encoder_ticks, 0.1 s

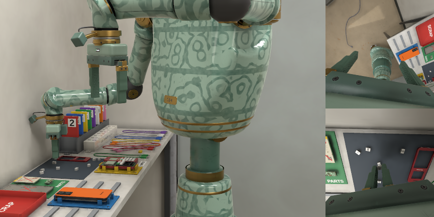R joints -5 26 21 85 60 -107 46, 291 -505 58, 0 -1 -100, -55 -84 1, 13. L joints 90 34 -89 102 124 -109 103, 442 135 360, 0 0 -100, 0 -100 0, 110. Torso joints 499. Base. Camera 1001 1070 503, -60 -78 -16, -79 61 0
1996,2341,2289,3011,2729,833,2570,13,3070,2432,1031,3205,3455,804,3222,110,499,0,0,2048

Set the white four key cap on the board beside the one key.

1919,2349,2268,3103,2760,833,2410,9,3070,2432,1031,3205,3454,804,3222,110,499,0,0,2048
